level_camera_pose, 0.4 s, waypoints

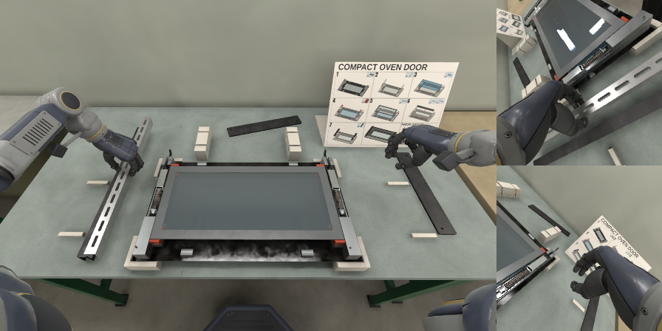R 371 423 357, -4 99 17, -25 -17 95, 17, tips 15 31 125, 24 63 125, 6 63 126, -10 40 66, -21 39 59. L -379 544 416, -25 97 1, -97 -26 1, 21, tips 15 -28 124, 24 -64 125, 5 -64 125, -10 -42 57, -22 -41 52. Base. Head 0 51. Camera 1454, 0 78 62, 100 0 0
R593606339496599517475483595017t500500500i500500500m500500500r500500500l500500500 L405636354475597501403474501021t500500500i500500500m500500500r500500500l500500500 B500500500 E500500

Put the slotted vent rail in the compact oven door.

Rm500501500l500500499 L421625344476597508407474526007t502473490i498515495m500514494r500499499l500500499
